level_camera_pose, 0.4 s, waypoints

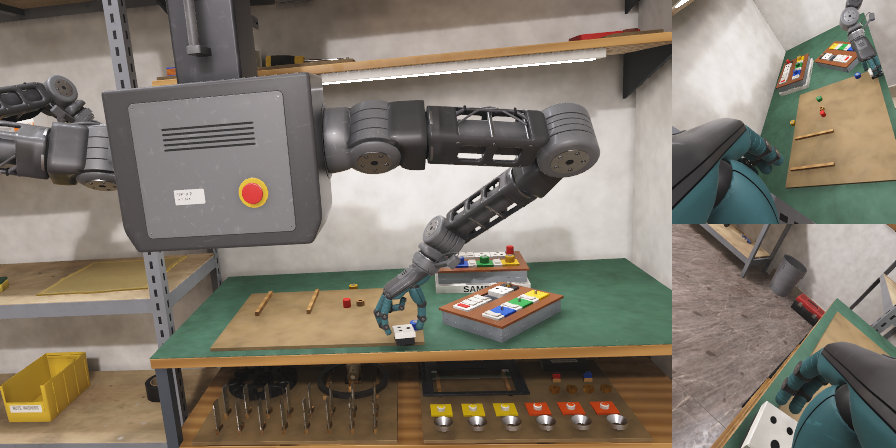R 111 492 1164, 0 100 0, -100 0 -6, 57, tips 15 11 124, 24 83 126, 6 83 126, -10 40 66. L -532 118 1316, -1 100 1, -92 0 -40, 96, tips 15 12 123, 21 -106 124, 4 -106 125, -12 -107 122. Base. Camera 538, -2 21 98, 100 8 0
R528623541500600500400500494057t500500500i500500500m500500500r500500500 L367530579499600501408500460096t500500500i500500500m500500500r500500500 B500500500

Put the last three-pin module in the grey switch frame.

R528624541500600501400500494045t500506501i500491500m500492500r500500499
